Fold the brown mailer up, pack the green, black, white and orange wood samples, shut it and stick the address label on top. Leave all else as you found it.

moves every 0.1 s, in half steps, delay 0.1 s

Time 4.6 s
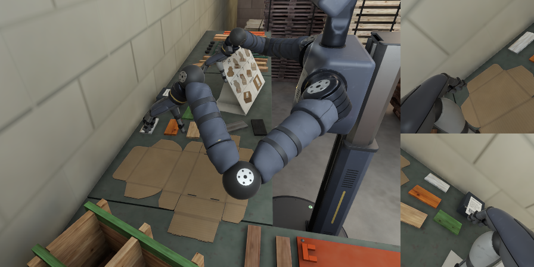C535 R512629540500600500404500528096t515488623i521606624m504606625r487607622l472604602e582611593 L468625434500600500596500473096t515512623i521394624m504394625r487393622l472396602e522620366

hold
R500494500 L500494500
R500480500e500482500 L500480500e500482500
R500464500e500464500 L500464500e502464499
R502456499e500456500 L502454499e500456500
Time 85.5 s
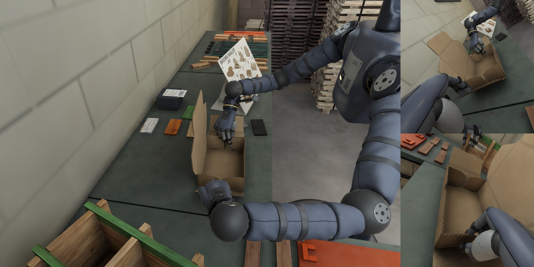C535 R526668465512598485446493416000t514539624i517551626m506545563r489544556l478541550e591635543 L508646365496595531512531406062t515492624i524415626m507415625r490460566l479460559e584621341

L499552514
L501538523
L502520517
hold
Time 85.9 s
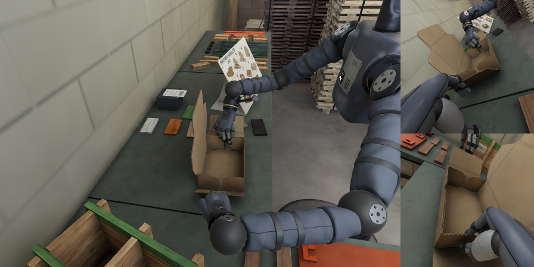C535 R526668465512598485446493416000t514539624i517551626m506545563r489544556l478541550e591635543 L508656367496595531512531406062t515492624i524415626m507415625r490460566l479460559e585625343

hold
hold
L498496528504508499500
L500490558510514499500
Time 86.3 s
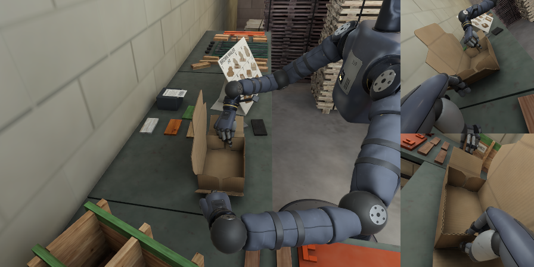C535 R526668465512598485446493416000t514539624i517551626m506545563r489544556l478541550e591635543 L509657368496595531511531406062t515492624i524415626m507415625r490460566l479460559e585625343

L501484568511518498500
L501478565511518498500
L501478565511518501500
L502486567511518501500
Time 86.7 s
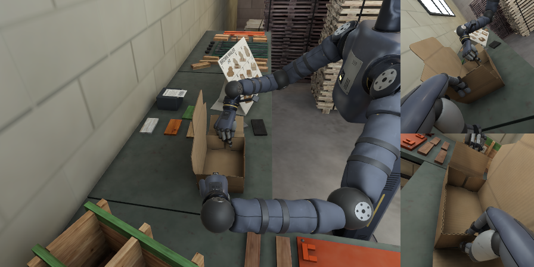C535 R526668465512598485446493416000t514539624i517551626m506545563r489544556l478541550e591635543 L509652383501592539499539408062t515492624i524415626m507415625r490460566l479460559e581628348

L503492571513518500500m499500500
L503496571511516498500
L504500566504510499500
L507504560498502501500m500499500
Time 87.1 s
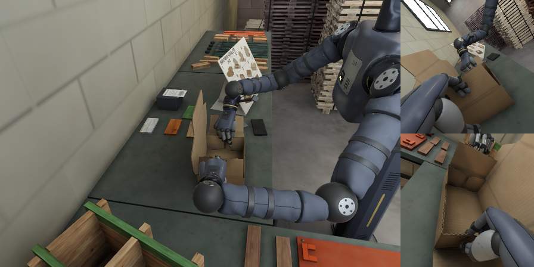C535 R526668465512598485446493416000t514539624i517551626m506545563r489544556l478541550e591635543 L511650399507589546487546412062t515492624i524415626m506415625r490460566l479460559e577631355

L509512556496500501500e508514509
L506522553i500497500
L504536544497500500500
L503548534493500501500t500499500i500499500m501500500
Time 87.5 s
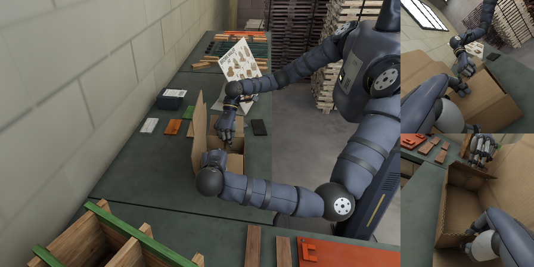C535 R526668465512598485446493416000t514539624i517551626m506545563r489544556l478541550e591635543 L512652409506590544486544411060t515492624i524417626m506416625r490460566l479460559e578634359

L501542520481500503500t500494500i500504500m500502500
L499532511470500505500t501487499i500508499m500505499r500500498l500500498
L497522505466498506500t502476497i499513499m500511498r500500497
L497516503467498505500t502475496i499514499m500513498l500500497
